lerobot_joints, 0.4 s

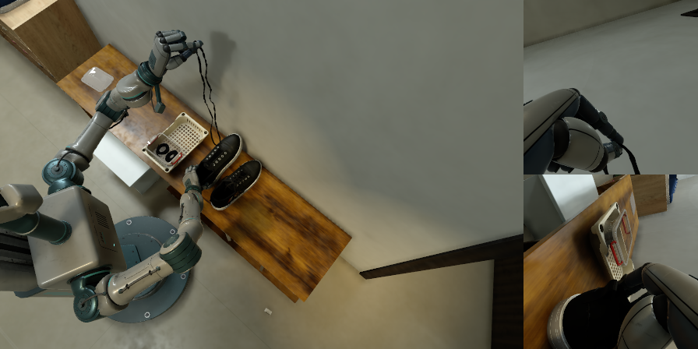R joints 113 1 38 103 -45 18 -76, 467 145 488, 56 21 -80, -32 95 3, 70, tips 7 14 121, 22 98 121, 3 101 123, -19 96 118, -29 92 103. L joints 82 46 147 107 -164 -54 67, 588 212 1189, 100 0 2, 2 0 -100, 0, tips 14 -46 123, 23 -52 120, 6 -35 73, -8 -29 64, -17 -31 56. Torso joints 465. Camera 466 -383 1849, 18 31 -94, 91 -42 4
{"right_j1.pos": 112.9, "right_j2.pos": 1.0, "right_j3.pos": 37.5, "right_j4.pos": 103.4, "right_j5.pos": -45.5, "right_j6.pos": 18.0, "right_j7.pos": -75.8, "right_grip.pos": 75, "right_thumb_x.pos": 7.1, "right_thumb_y.pos": 14.1, "right_thumb_z.pos": 120.9, "right_index_x.pos": 22.3, "right_index_y.pos": 97.7, "right_index_z.pos": 120.9, "right_middle_x.pos": 3.3, "right_middle_y.pos": 101.1, "right_middle_z.pos": 122.5, "right_ring_x.pos": -18.9, "right_ring_y.pos": 95.8, "right_ring_z.pos": 117.8, "right_little_x.pos": -29.2, "right_little_y.pos": 92.4, "right_little_z.pos": 102.6, "left_j1.pos": 82.2, "left_j2.pos": 45.9, "left_j3.pos": 146.9, "left_j4.pos": 107.0, "left_j5.pos": -163.7, "left_j6.pos": -53.6, "left_j7.pos": 66.9, "left_grip.pos": 0, "left_thumb_x.pos": 14.4, "left_thumb_y.pos": -46.0, "left_thumb_z.pos": 122.6, "left_index_x.pos": 22.6, "left_index_y.pos": -52.0, "left_index_z.pos": 120.3, "left_middle_x.pos": 6.3, "left_middle_y.pos": -35.0, "left_middle_z.pos": 73.4, "left_ring_x.pos": -7.8, "left_ring_y.pos": -29.1, "left_ring_z.pos": 64.4, "left_little_x.pos": -16.7, "left_little_y.pos": -31.4, "left_little_z.pos": 56.5, "t1.pos": 465.1}

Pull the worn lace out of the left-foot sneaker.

{"right_j1.pos": 114.8, "right_j2.pos": 0.1, "right_j3.pos": 37.1, "right_j4.pos": 103.5, "right_j5.pos": -43.2, "right_j6.pos": 14.4, "right_j7.pos": -73.8, "right_grip.pos": 57, "right_thumb_x.pos": 16.5, "right_thumb_y.pos": 41.7, "right_thumb_z.pos": 115.0, "right_index_x.pos": 20.3, "right_index_y.pos": 78.5, "right_index_z.pos": 123.5, "right_middle_x.pos": 4.4, "right_middle_y.pos": 86.1, "right_middle_z.pos": 122.5, "right_ring_x.pos": -12.4, "right_ring_y.pos": 92.1, "right_ring_z.pos": 119.1, "right_little_x.pos": -27.8, "right_little_y.pos": 92.5, "right_little_z.pos": 102.5, "left_j1.pos": 82.3, "left_j2.pos": 45.9, "left_j3.pos": 146.8, "left_j4.pos": 106.8, "left_j5.pos": -163.7, "left_j6.pos": -53.5, "left_j7.pos": 66.8, "left_grip.pos": 0, "left_thumb_x.pos": 17.9, "left_thumb_y.pos": -66.4, "left_thumb_z.pos": 113.2, "left_index_x.pos": 19.7, "left_index_y.pos": -38.0, "left_index_z.pos": 114.1, "left_middle_x.pos": 6.6, "left_middle_y.pos": -34.6, "left_middle_z.pos": 72.1, "left_ring_x.pos": -8.1, "left_ring_y.pos": -29.2, "left_ring_z.pos": 64.0, "left_little_x.pos": -16.6, "left_little_y.pos": -31.7, "left_little_z.pos": 57.0, "t1.pos": 464.4}
